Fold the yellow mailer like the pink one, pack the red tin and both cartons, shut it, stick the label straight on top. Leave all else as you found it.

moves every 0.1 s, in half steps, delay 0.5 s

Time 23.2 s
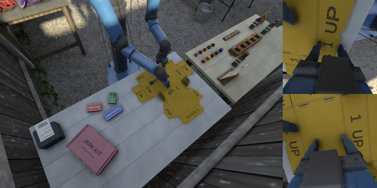C564 R569722383537590524555500416080e484657414 L562723422504600495445506583058e539667500

L517470471
L516478474
L511488481
L504498494
L494508510
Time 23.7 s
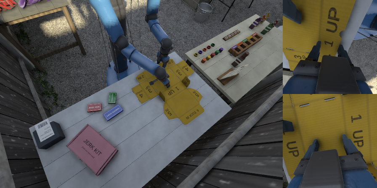C564 R569722383537590524555500416080e484656414 L563718420504600495445506583059e539667499

L483516529
L483526529
L490542516
L498546505
L502536499
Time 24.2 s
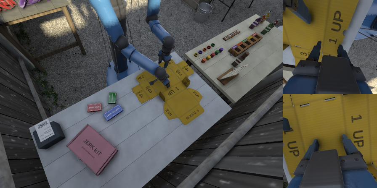C564 R570722382537589524555500416079e484657414 L564713418504600494445508583056e540667498

L505522493
L511510486
L515500481
L516490479497500499500
L515480481496500497500
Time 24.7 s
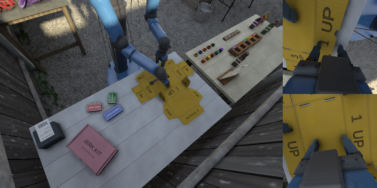C564 R570722382537590524555500416079e484656414 L561720424505600493445508583056e538667504

L513470482493500495500
L516464479490500494500
L520462472491500496500
L525464465493498495500
L529468459493498495500
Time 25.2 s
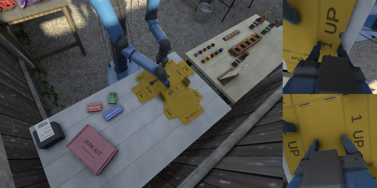C564 R570722382537590524555500416079e484656414 L562722421505600493445509583057e539667502

L530478458491500496500
L529490463493500495500
L522496473
L513500485
hold
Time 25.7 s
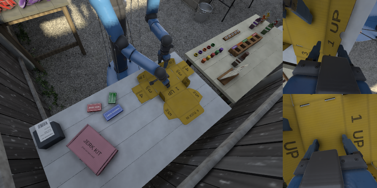C564 R570722382537590524555500416079e484656414 L565711416509599487445516582058e540667498

L505502493497498499467
hold
hold
L505504493500500500500
hold
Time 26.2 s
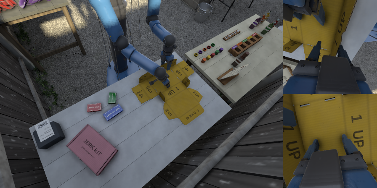C564 R570722382537589524555500416079e484656414 L569708410511598484446520582057e541667494

hold
L504504496
L504512496
L504524496500500500491
L503538496504500503500
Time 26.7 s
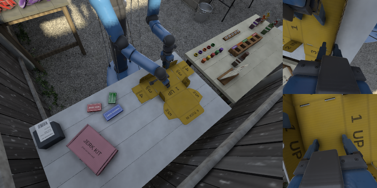C564 R570722382537590524555500416079e484656414 L570708410512598483446521581024e541667495

L502546499507500505500
L498550505514500511500
L498548510521498514500
L497538508520498513500
L498524505513500509500
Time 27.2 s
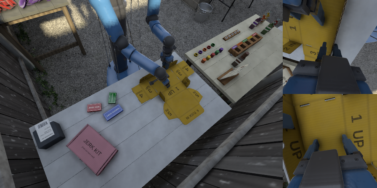C564 R570722382537590524555500416079e484656414 L569711410511598483446520582024e541667495

L501514502507500505500
hold
hold
L503504496503500501492
L503504496503500501492
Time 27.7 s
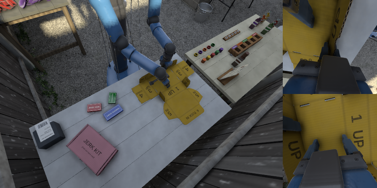C564 R570722382537590524555500416079e484656414 L568722413502600498445503583016e542666490

L503504496500500500492
hold
L504504498503500501493
L501504502504500503495
L501504502504500503495
hold
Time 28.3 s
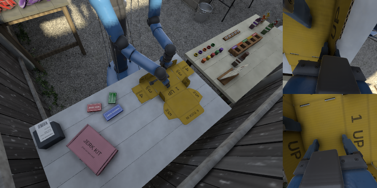C564 R570722382537590524555500416079e484656414 L567722413500600500445501583016e543666489

L500506504
L500512504
L500522504
L500530504
L500536504
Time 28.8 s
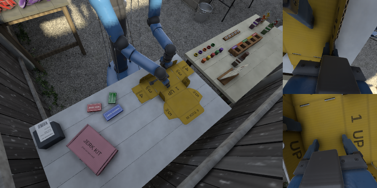C564 R569722383537590524555500417080e484657414 L568722412501600498445502584007e543666489

L498538505
hold
hold
R496524506499500503500
R494506505496500504500
R489474501493502504500
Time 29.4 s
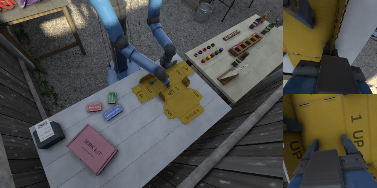C564 R569722383537590524555500417080e485656414 L568722412501600498445503584007e543666489

R485436492490504503500
R477414489487504506500 L499532507
R463418489485504510500
R441440489481504512500
R418466492480504514500
R403486495480502514500
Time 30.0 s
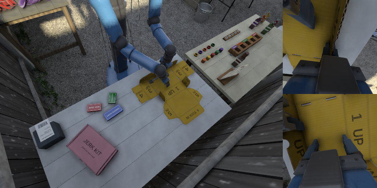C564 R567715382535592519554497416080e481659417 L568723412501600498445502584007e543666489

R402496495480502514500
R410508494485502514500
R425522488487502511500
R449540483492502506500
R473550478
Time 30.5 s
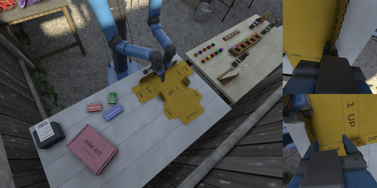C564 R548700381526597501552487416080e470664425 L568723412501600498445502584007e543666488

R504536462496500500500
R530514452491502496500
R547502459490502494500
R559498475490502494500
R564500497497500499500
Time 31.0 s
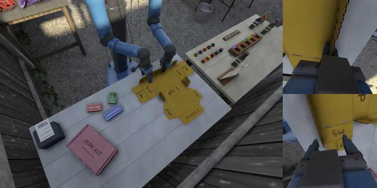C564 R530707378519598491552482416080e458666432 L568723412501600498445502584007e543666488

R559506515507498505500
R547512532519498511500
R534512541522498513500
R520510539519498511500
R508506530513500509514
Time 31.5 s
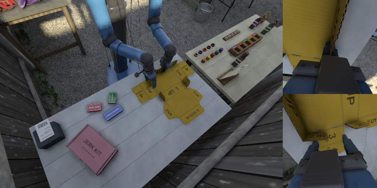C564 R542708371522596484551475417080e466665427 L568723412500600498445502584007e543666488

R504492516509500504500
R505474497504500503500
R511462472502500504500
R516456452503500505500
R523474426503500510500
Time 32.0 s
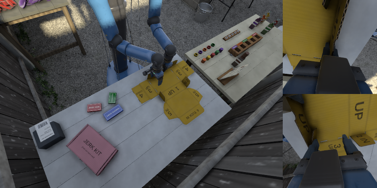C564 R549710380513599499554492416080e474662423 L568723412501600498445502584007e543666488

R527498406503500514500
R530506400504498513500
R530510403504498512500
R522526424500500509500
R515542450499500507500
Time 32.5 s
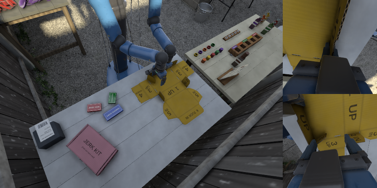C564 R551701374509600502554496416094e480659419 L568723412501600498446502584007e543666489

R509546473
R504540491
R502534499
R501530502
R496524506
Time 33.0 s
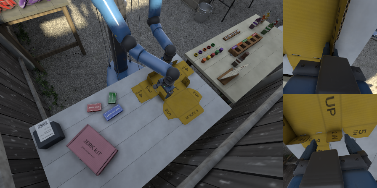C564 R558705351498600505554505416094e497644400 L568723412500600499446501584007e543666489

R491518513
R487504520
R486492521
R479486526
R477484530
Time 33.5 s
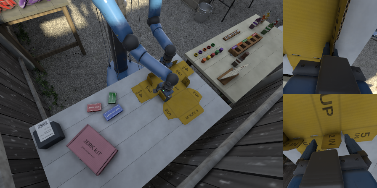C564 R558714350497600504554505416094e500639397 L568723412501600499446502584007e543666488

R474486533
R473490536
R472494538
R473500540
R474506542
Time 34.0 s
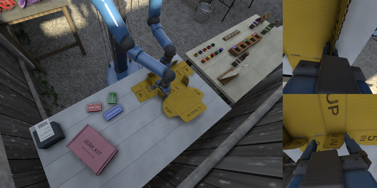C564 R554711355499600502554502416094e494647403 L568723412500600499446501584007e543666489

R474512542
R473518540
R474524538509500504490
R480530532506500504500
R485534523504500504500
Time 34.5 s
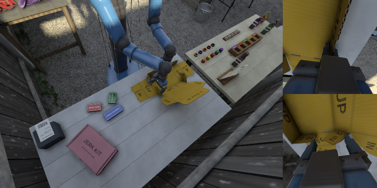C564 R548705364500600501554501416094e486655411 L568723413500600499447501585007e543666489

R494538514504500503500
R498536505501500502500
R498536505
R498536505 L501530502502494499500
hold
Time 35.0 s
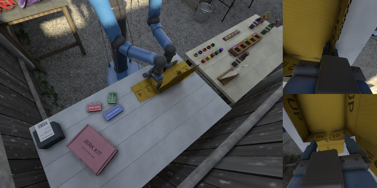C564 R542707373500600500554500416084e479660418 L568723413500600498447502585007e543666489

hold
L504504496501500502500
hold
hold
hold
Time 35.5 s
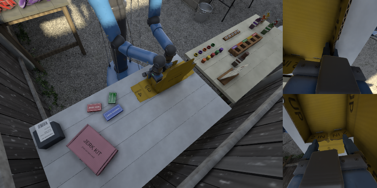C564 R542707373500600499554499416083e479660419 L568723413500600499446501584007e543666488

L503502496500500500500
hold
hold
hold
L504502498500498500529
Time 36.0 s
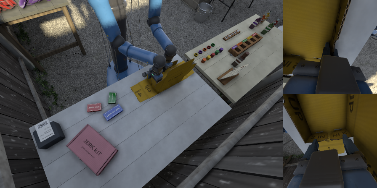C564 R543707373500600499554499416083e478660419 L568723413499600500447500585007e543666488

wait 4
R498536505503500501500
hold
hold
R497536508503500501506
R496536509 L504502500499496498500
R495536512 L511494504496496497500
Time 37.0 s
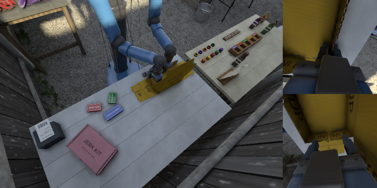C564 R543707373500600499554499416082e478660419 L568723413500600500447500585036e543666488

L521464505494502496500
L537438511491506496500
R495538512504498503500 L557446525486504498500
L574468537483502502500
L584484543484502504500
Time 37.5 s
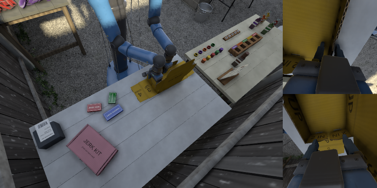C564 R543707373501600498554498416082e478660419 L568723413500600499446501584036e543666489

L582492535486500503500
L566496503487498500500
L547498468487498496500
L522498446487498493500
L502498436490498494500
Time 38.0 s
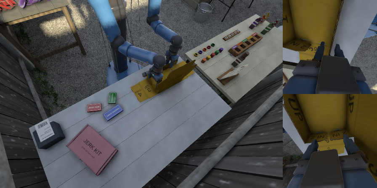C564 R543707373501600499554498416086e478660419 L580711419502599488448512585036e542667495

L479502439499500498500
L461504453509502504500
L449506474516502510500
L446506491521502514500
L454506503520502513500
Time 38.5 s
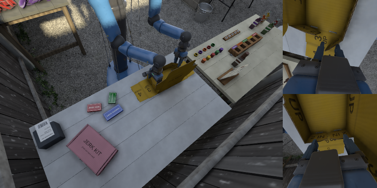C564 R543707373501600499554498416086e478660419 L595710418503597474448524582037e544667494

L468502507515502508464
L485488505507500505500
L503472501502496504500
L529460504500482504500
L554458509497468508500
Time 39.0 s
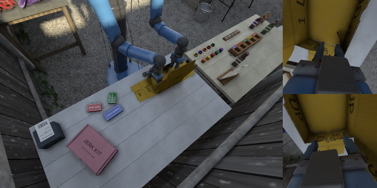C564 R543707373501600499554498416086e478660419 L584710408498599483448513584036e547666486

L576476513496454511500
L589496516496444511500
L588508519500440509500
L580512521504438509500
L571518521508438507500
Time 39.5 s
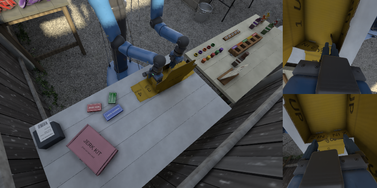C564 R543707373501600499555499416086e478660419 L582704410494599489443505582003e548665483

L562524521511440504500
L557524521513440503500
L555524521513440504500
L558524522513440504500
L555526521512442505500
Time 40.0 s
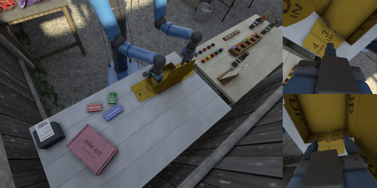C564 R543707373501600499555498416086e478660419 L606703416492598484407498537000e558663481

L555524521511444504500
L549524518511448504500
L530528510508468503500
L512526501504486500500
L504516498
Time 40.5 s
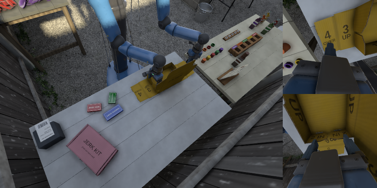C564 R543707373501600499555498416086e478660419 L620708422494599491401493485000e563661479

L501506497
hold
hold
hold
hold
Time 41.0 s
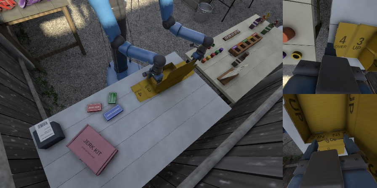C564 R543707373501600499555498416086e478660419 L630715427494600496414493449000e570659476

L499502498
L496502497
hold
L501502497
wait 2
L503508496
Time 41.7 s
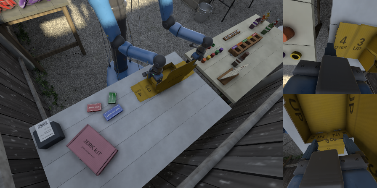C564 R543707373501600499555498416086e478660419 L629716427494600496414493449000e569659477

L502518495
L502528495
L502534495
L503528492500502500500
L501520493
L494512492
L485504487
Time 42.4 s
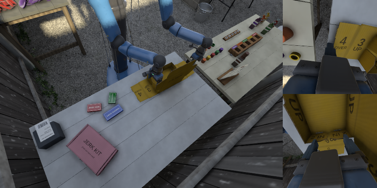C564 R543707373501600499555498416086e478660419 L629717426494600496414493449000e569659477

L484488486
L482474487497500504540
L479466486497500508540
L479464484494500510540
L478458482489500510540
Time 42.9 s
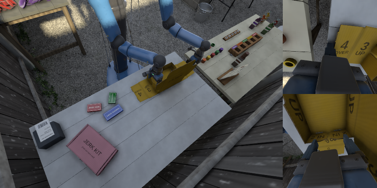C564 R543707373501600499555498416086e478660419 L628724425494600496414493450000e569659476

L473454478480498510540
L470448472470496508539
L466444468462492508500
L455452460459490507500
L448464454458490505518
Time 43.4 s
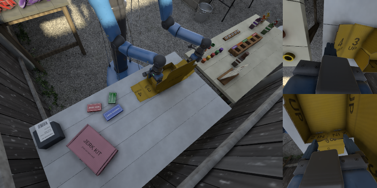C564 R543707373501600499555498416086e478660419 L625715423491599494414489449008e568659476

L445482452462488504500
L442500451466488499500
L446514455475490495500
L454524462483490493500
L460528469490494494500
